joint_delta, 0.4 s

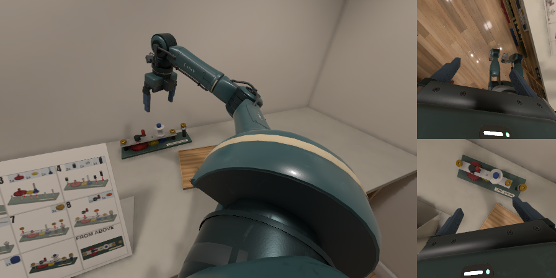R joints 80 73 -51 78 -102 100 9, 485 -542 257, 31 -4 -95, -14 -99 -1, 110. L joints -2 124 33 118 -46 96 -138, 306 294 338, 0 0 -100, 0 -100 0, 110. Torso joints 345. Base. Head -66 34. Camera 66 -81 491, 34 -75 -56, -91 -41 0

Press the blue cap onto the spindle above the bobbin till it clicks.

done
